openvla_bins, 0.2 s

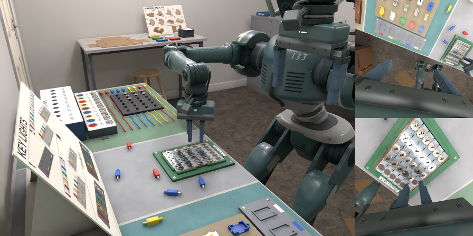R 58 63 963, 2 91 42, -99 -4 14, 25. L 239 -56 580, 3 91 41, -54 -33 77, 110. Base. Camera 501, -3 -91 -41

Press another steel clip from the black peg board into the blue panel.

111 108 149 128 128 128 64 128 128 128 128 128 128 255 128 128 128
